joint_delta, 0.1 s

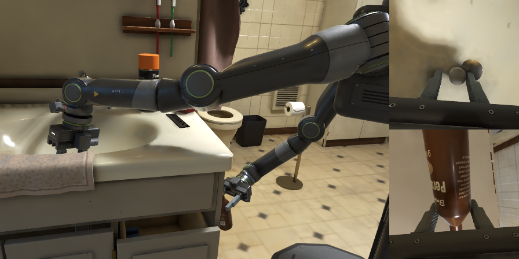R joints 20 -10 25 88 -59 -130, 440 90 503, 20 95 -26, -97 22 7, 53. L joints 60 34 21 16 -78 154, 687 526 750, 11 18 -98, -12 -97 -19, 42. Torso joints 596. Camera 94 959 1124, 45 -82 -34, -87 -50 6

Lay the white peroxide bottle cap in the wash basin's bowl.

R503500492504501495491 L498500503500500501500 T502
